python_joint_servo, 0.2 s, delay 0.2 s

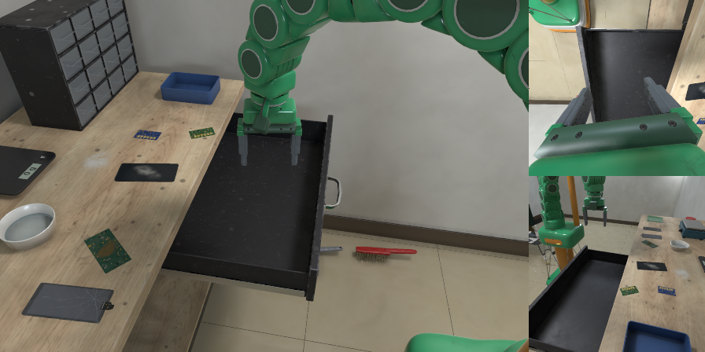R joints -55 8 -2 21 4 25 44, 366 493 313, 0 -1 -100, -19 98 -1, 90. Camera -275 389 804, 76 13 -64, 18 -98 1
arm.servo_j([-0.955, 0.138, -0.043, 0.360, 0.076, 0.431, 0.774])
arm.gripper.move(0.090)

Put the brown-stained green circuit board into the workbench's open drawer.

arm.servo_j([-1.054, 0.183, -0.060, 0.318, 0.108, 0.439, 0.684])
arm.gripper.move(0.086)
